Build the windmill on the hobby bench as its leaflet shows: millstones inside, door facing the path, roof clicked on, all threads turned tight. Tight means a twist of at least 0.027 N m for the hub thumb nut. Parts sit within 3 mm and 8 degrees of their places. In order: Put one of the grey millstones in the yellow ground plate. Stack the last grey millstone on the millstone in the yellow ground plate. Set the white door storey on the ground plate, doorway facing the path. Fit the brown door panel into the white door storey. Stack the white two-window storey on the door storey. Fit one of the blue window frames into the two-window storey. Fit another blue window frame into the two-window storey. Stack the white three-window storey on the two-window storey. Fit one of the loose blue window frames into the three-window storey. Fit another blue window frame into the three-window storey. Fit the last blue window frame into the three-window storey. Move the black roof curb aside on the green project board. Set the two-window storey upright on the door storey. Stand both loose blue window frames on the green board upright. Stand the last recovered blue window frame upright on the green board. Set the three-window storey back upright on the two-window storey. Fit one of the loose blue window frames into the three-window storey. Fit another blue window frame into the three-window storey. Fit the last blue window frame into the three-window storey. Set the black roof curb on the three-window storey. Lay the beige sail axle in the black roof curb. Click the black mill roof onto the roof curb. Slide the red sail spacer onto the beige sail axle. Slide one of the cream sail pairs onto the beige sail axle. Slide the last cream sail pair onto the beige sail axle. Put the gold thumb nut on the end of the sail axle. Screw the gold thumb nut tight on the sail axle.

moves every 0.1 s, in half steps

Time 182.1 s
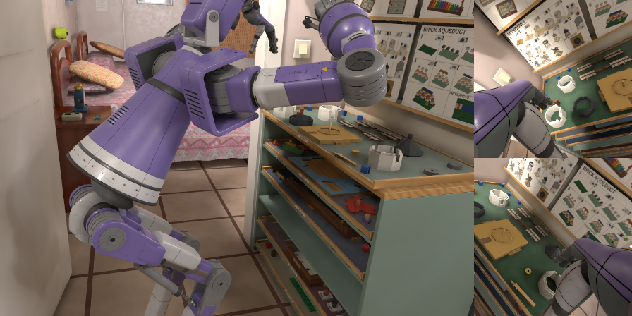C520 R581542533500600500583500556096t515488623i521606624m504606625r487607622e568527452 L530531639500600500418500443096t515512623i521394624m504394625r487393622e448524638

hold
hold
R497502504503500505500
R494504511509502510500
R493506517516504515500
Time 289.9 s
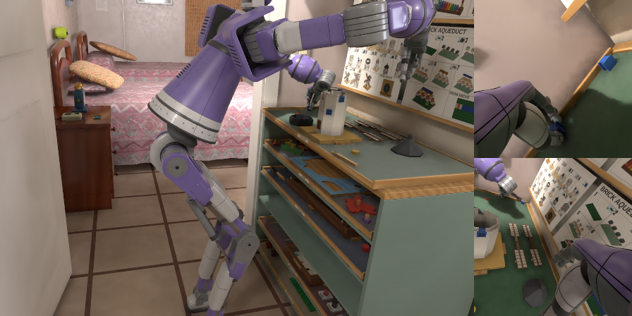C520 R635538555500600500547500588096t515490624i523605625m507605626r490540566e575501481 L598601718479594528498529404011t515467625i524441626m506440626r490459565e538536690

L503490494m500506498r500500497
L509472485r500500497
L516456464502500500500
L524448439506500503500t502487496m499506497r500500497e531480483
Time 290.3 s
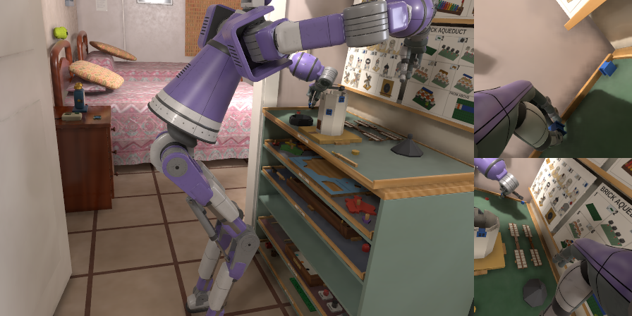C520 R635538555500600500547500588096t515490624i523605625m507605626r490540566e575501481 L600596715479593529498529404011t515467625i524442626m507441626r490459561e539535690

L532446418510504504500e541478474
L536446407512510504500r500499497e544480469
L534448402511524506500e537482472
L532450404513540510500e528476478
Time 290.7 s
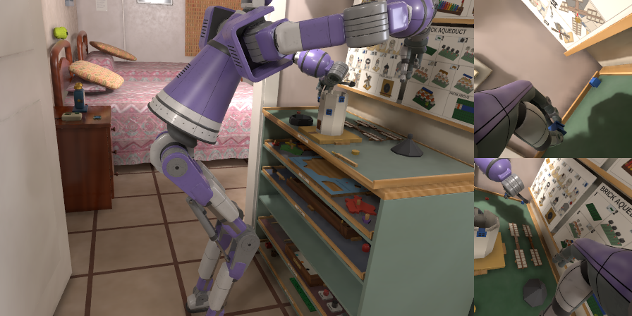C520 R635538555500600500547500588096t515490624i523605625m507605626r490540566e575501481 L607584697480590537490536407011t515467625i524442626m506441625r490459558e547530684

L532450402514554514500m500505498r500499498e523470484
L532450404512560516500e521466485
R500500500 L529450408512560516500e516464488
L527452413512560516500e514462490
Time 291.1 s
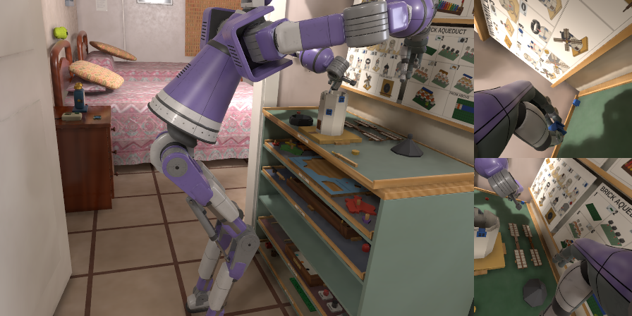C520 R635538555500600500547500588096t515490624i523605625m507605626r490540566e575501481 L613574677489585552451541423011t515467625i524442626m507441625r490458556e551524681

L526456417509560518500e509462493
L523458425507560519500e505460497
L520458426507560519500e500458500
L515462432507560519500e495462503
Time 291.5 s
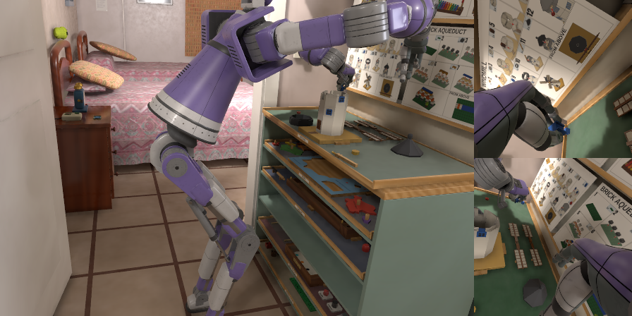C520 R635538555500600500547500588096t515490624i523605625m507605626r490540566e575501481 L618566663501580559422537451011t515467625i524442626m507441625r490458556e553515680

L515460434505560519500e488460510
L512464439503560521500e484462513
L510464441501560520500e479462517
L505466444501560520500
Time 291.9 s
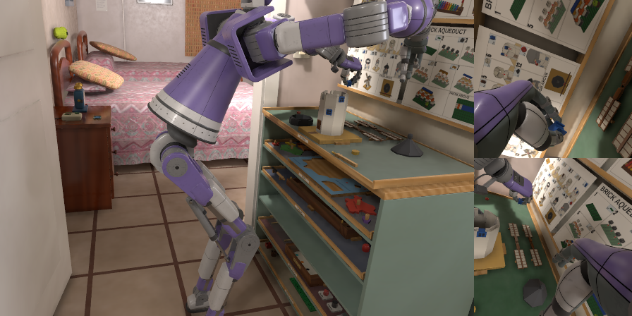C520 R635538555500600500547500588096t515490624i523605625m507605626r490540566e575501481 L621557648517579558403524496011t515467625i524442626m507441625r490458556e550507682

L503468448501560520500
L502470452498562522500
L499470455499560520500
L497474457497560520500e473474516
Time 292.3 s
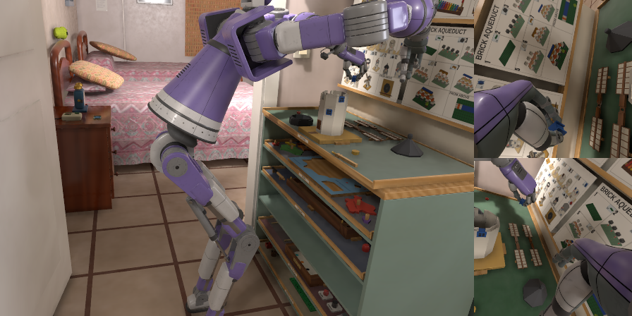C520 R635538555500600500547500588096t515490624i523605625m507605626r490540566e575501481 L622550637529582549408509538011t515467625i524442626m507441625r490458556e545502686

L495476459497560520500
L492476462495560519500
L489478466495558519500
L488484472495552517500
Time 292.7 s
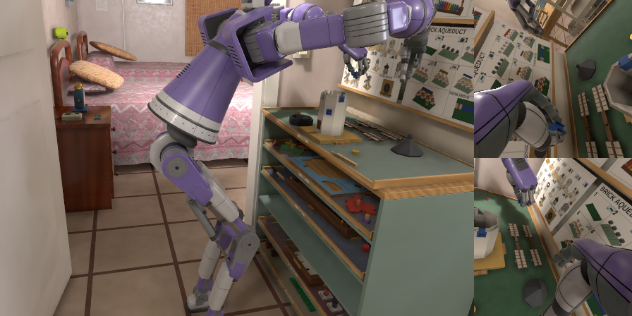C520 R635538555500600500547500588096t515490624i523605625m507605626r490540566e575501481 L620546628535587534432499573011t515467625i524442626m507441625r490458556e541499688

L486484473495552517500
L486488475495550515500
L482488475493552515500
L480492474493554515500
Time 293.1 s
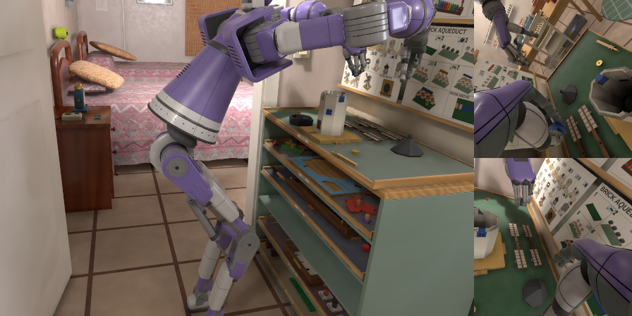C520 R635538555500600500547500588096t515490624i523605625m507605626r490540566e575501481 L617543622535592518463495593011t515467625i524442626m507441625r490458556e541500688

L476492476494558513500
L472494475496562513500e522520487
L469496477496562513500e525518482
L467498476494562513500e530520477
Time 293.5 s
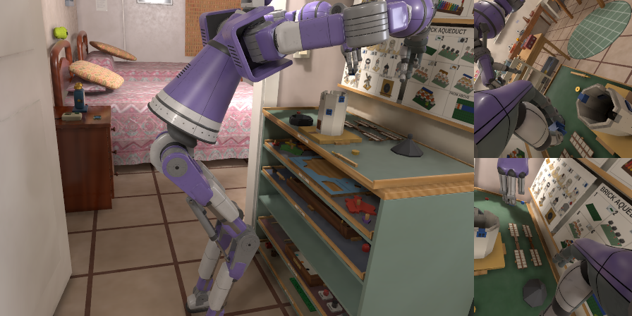C520 R635538555500600500547500588096t515490624i523605625m507605626r490540566e575501481 L611542616530596501506497600011t515467625i524442626m507441625r490458556e546505686

L463504478494562513500
L461506479494564511500
L459512481494564511500
L456512483494564509500
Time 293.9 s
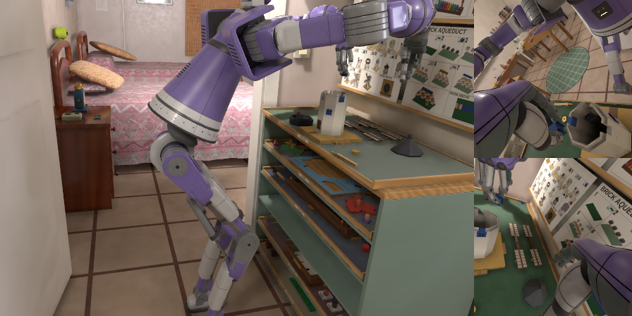C520 R635538555500600500547500588096t515490624i523605625m507605626r490540566e575501481 L604542612520597486544503590011t515467625i524442626m507441625r490458556e552510680

L454516484497562508500e530514468
L454520484497562508500e530512466
L456526487499564508500e531514462
L460532487499564506500e529518462
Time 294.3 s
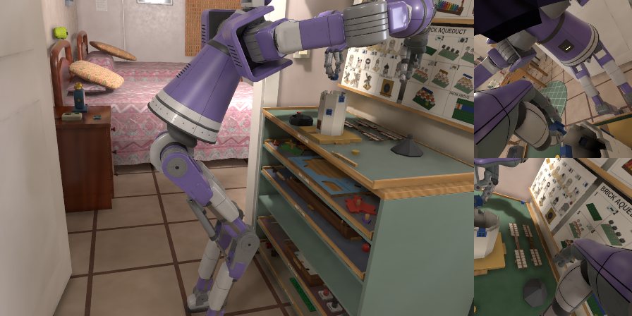C520 R635538555500600500547500588096t515490624i523605625m507605626r490540566e575501481 L592547608504597477582510556011t515467625i524442626m507441625r490458556e557514674

L467538491499556506500e524520465
L477546494499544504500
L488534498502528502500
L496518499
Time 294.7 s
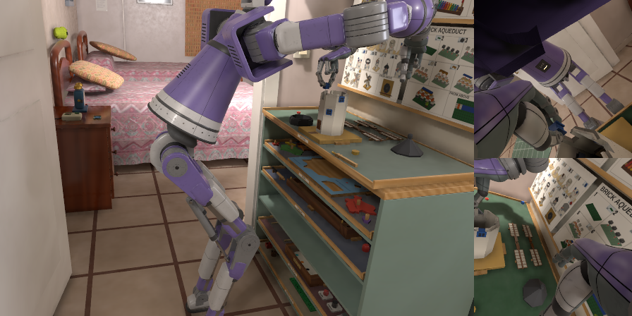C520 R635538555500600500547500588096t515490624i523605625m507605626r490540566e575501481 L587555606494597476596513526011t515467625i524442626m507441625r490458556e561518668

hold
L500500500500500500500
hold
L500504500
L500514500502496500500
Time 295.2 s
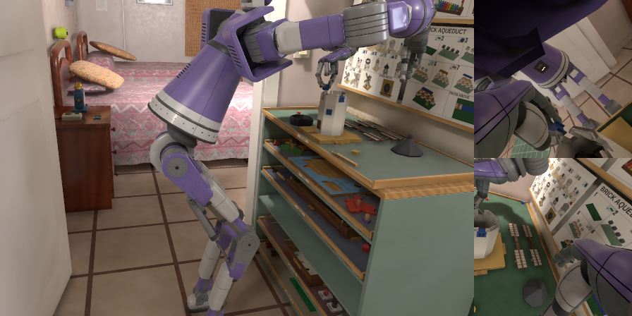C520 R635538555500600500547500588096t515490624i523605625m507605626r490540566e575501481 L587555606493597477596513525011t515467625i524442626m507441625r490458556e561519667

L500518500
L500514500
L500510500
L500510500
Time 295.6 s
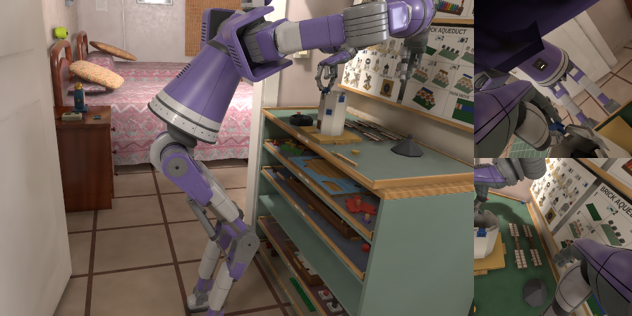C520 R635538555500600500547500588096t515490624i523605625m507605626r490540566e575501481 L587558606493597478595513527011t515467625i524442626m507441625r490458556e561520668

L500508500
L500504500
hold
hold
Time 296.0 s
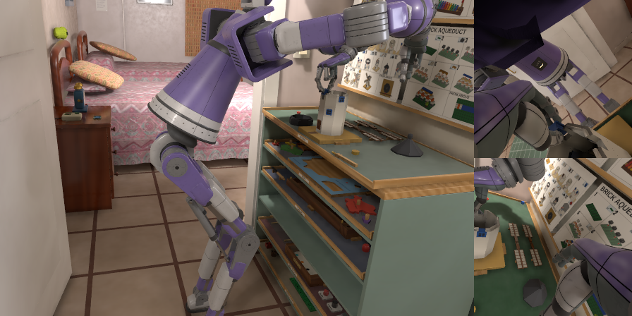C520 R635538555500600500547500588096t515490624i523605625m507605626r490540566e575501481 L587560606493597477595513527010t515467624i524441626m507441625r490458556e561521668

L500512500
L500522500500498502500
L500524502
L500518502
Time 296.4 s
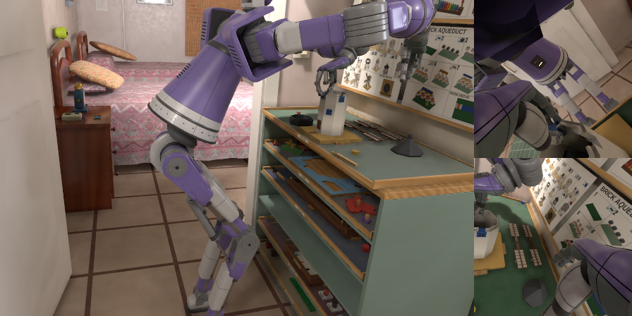C520 R635538555500600500547500588096t515490624i523605625m507605626r490540566e575501481 L587563606493597477595514528011t515467624i524441626m507441625r490458556e561523668

L500510500
Le500494500
hold
hold
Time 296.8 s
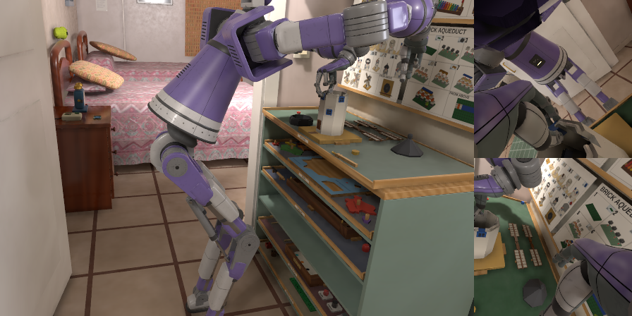C520 R635538555500600500547500588096t515490624i523605625m507605626r490540566e575501481 L587564606493597477595514528011t515467625i524441626m507441625r490458556e561523668

Lt500490497i499504499m499503499r500499500
Lt500497499i500502499m500501499r500499500
Lt500501500i500499500m500499500r500501500
L500498500t500501500i500499500r500501500
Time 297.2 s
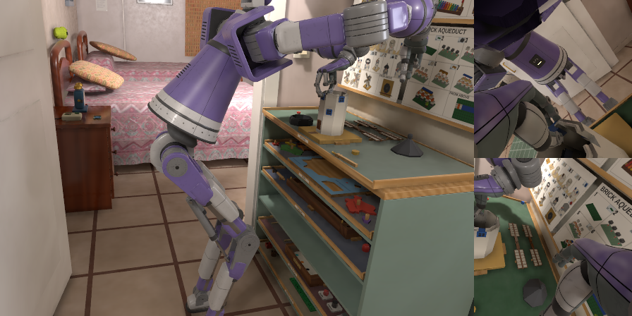C520 R635538555500600500547500588096t515490624i523605625m507605626r490540566e575501481 L587564606493597477595514528013t515468625i524441626m507440625r490458556e561523668

L500480500t500502500i500498500m500498500
L500460500502498500500t500502500i500497500m500497500
L496440497506484501500t500505500i500493500m500494500r500500502
L491428494510468502500i500493500m500494500r500501505e484458526
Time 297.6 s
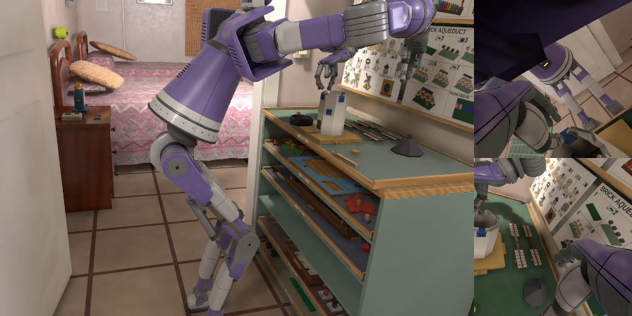C520 R635538555500600500547500588096t515490624i523605625m507605626r490540566e575501481 L586555606494598480593513536021t515472625i524436626m507435625r490458557e561519669

L485420495514454500500m500496500r500501505e476444535
L478416496520448499500i500498500r500501506e472436534
L478418498523444498500r500501505e468432531
L480422501523444496500r500501504
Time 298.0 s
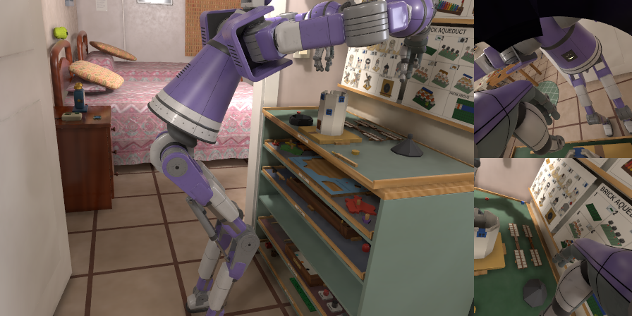C520 R635538555500600500547500588096t515490624i523605625m507605626r490540566e575501481 L582538606501600494572503569026t515474625i524432626m507433625r490460564e555506675

L481422505523444494500
L480424511522446491500r500500501
L481422517522444489500e452428520
L482426521520444489500e446428517
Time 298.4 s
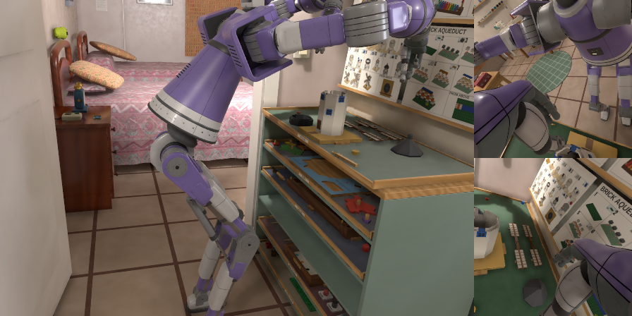C520 R635538555500600500547500588096t515490624i523605625m507605626r490540566e575501481 L579522609508599512540486591026t515474625i524432626m507433625r490460566e547492680

L484430526516444488500e444438517
L485432532514442486500e438444520
L485436540511442484500e441462523
L488444547507442483500e447484528
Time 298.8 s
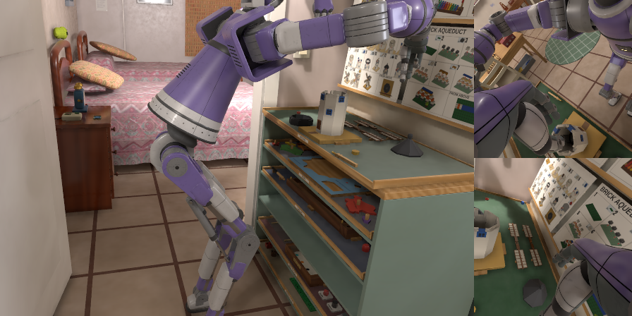C520 R635538555500600500547500588096t515490624i523605625m507605626r490540566e575501481 L576508617510596525498476597026t515474625i524432626m507433625r490460566e535481684

L489454555500442486500e452506535
L490466561494442487500e449518540
L489482567490442488500e446532546
L489498569486444489500e437540548
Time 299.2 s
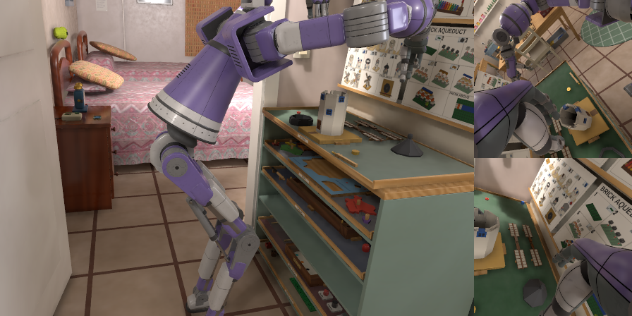C520 R635538555500600500547500588096t515490624i523605625m507605626r490540566e575501481 L573502630509597524456482588026t515474625i524432626m507433625r490460566e524484692

L490520573479444492500e425548550
L492538574476446496500
L492560574473446502500
L491576565473448504500
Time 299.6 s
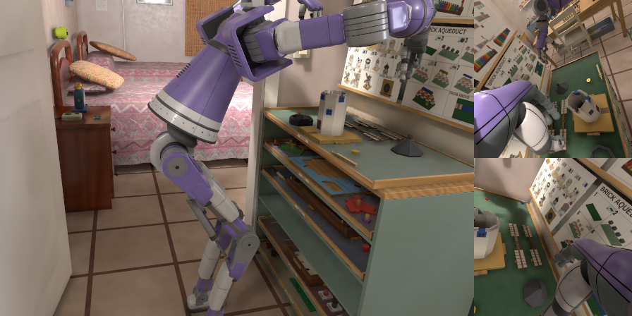C520 R635538555500600500547500588096t515490624i523605625m507605626r490540566e575501481 L572512645504600508425497566026t515474625i524432626m507433625r490460566e508495702

L492576549479454505500
L492562533487462504500
L497536518493478503500
L499514506
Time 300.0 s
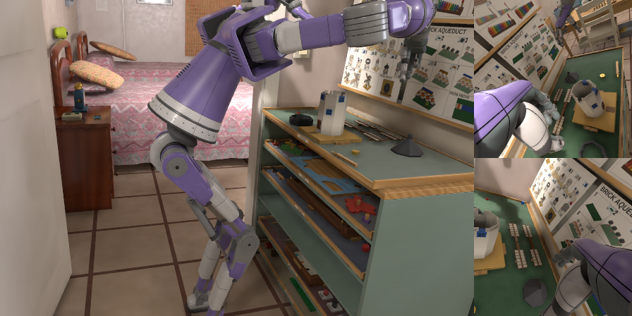C520 R635538555500600500547500588096t515490624i523605625m507605626r490540566e575501481 L570522650501600500412500548026t515474625i524432626m507433625r490460566e496504705

hold
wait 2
Lt500504501i499495501m499504498
L500500500t500515502i497482502m498516486
Lt500528501i495471501m499521469
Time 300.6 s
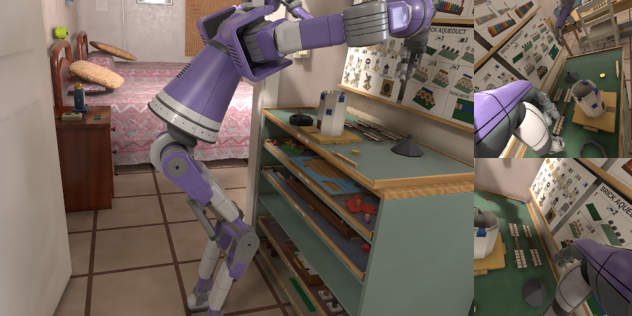C520 R635538555500600500547500588096t515490624i523605625m507605626r490540566e575501481 L570523651500600500412500548031t515478626i523426627m505438622r490460566e496504706

Lt501533498i493469497m501519458
Lt500525496i494479496m501508465
Lt500513497m501503483
Lm500501494
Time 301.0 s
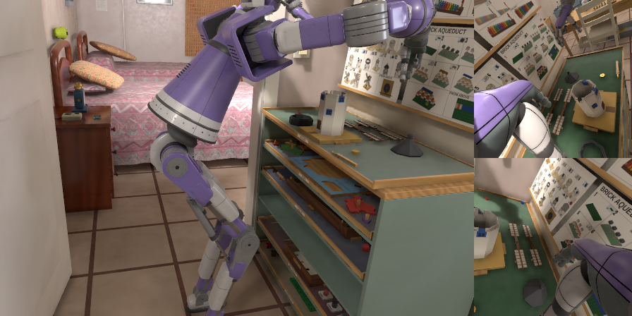C520 R635538555500600500547500588096t515490624i523605625m507605626r490540566e575501481 L570523651500600500412500548070t515511623i516396624m506457578r490460566e496504706

Lm500500497
L499498504500496500500t500498501i499508502
L501488520504482499500t500492501i499514501m500499498
L502476539509464497500t500489501i499516501
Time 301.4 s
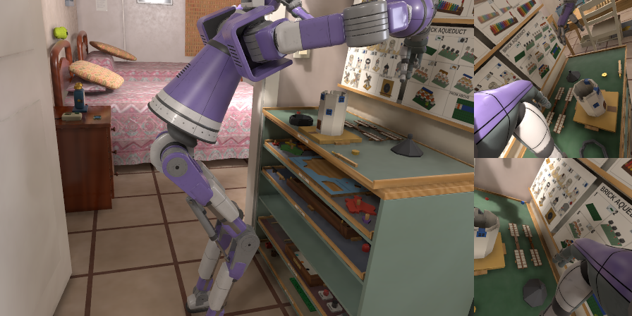C520 R635538555500600500547500588096t515490624i523605625m507605626r490540566e575501481 L570522652501600501410500543066t515510624i515402625m506457575r490460566e496504705

L504464561517450497500t500487501i500512500
L506456574523442498500i500511500e507470493
L510456575529442499500i500513500
L511460567535444498500t500497498i500512500
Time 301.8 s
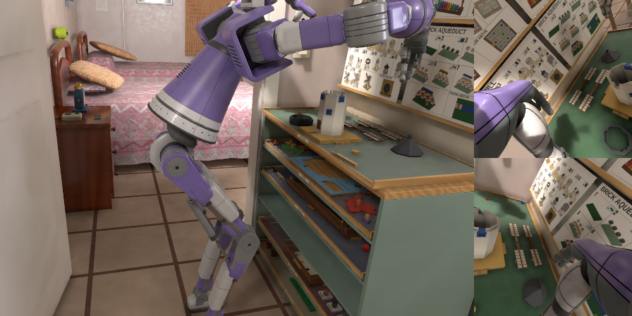C520 R635538555500600500547500588096t515490624i523605625m507605626r490540566e575501481 L572514667500599516400499506044t515497625i515418625m506456575r490460566e497499704

L515468559537444496500t500492499i500512500
L516474551540444492500t500490500i500505500
L519484544540446488500t500489500i500505500
L521494534541448486500t500489500i500504500
